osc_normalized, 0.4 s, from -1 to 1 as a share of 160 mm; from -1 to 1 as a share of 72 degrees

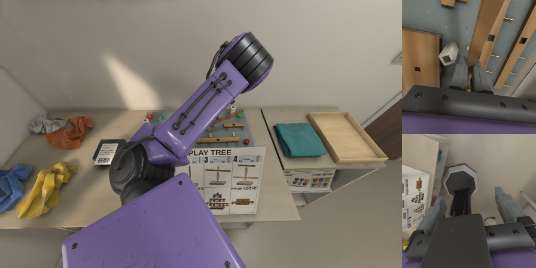R 385 -178 391, 0 0 -100, 0 -100 0, 94. L 432 498 110, -1 1 -100, -50 -87 0, 13. Base. Head 57 52. Camera 91 63 710, 34 52 -78, 84 -54 0

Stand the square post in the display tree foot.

[0.000, 0.000, 0.000, 0.000, 0.000, 0.000, -1.00, -0.056, 0.400, 0.245, -0.176, -0.301, 0.002, 1.00, 0.000, 0.000, 0.000, 0.000, 0.000]
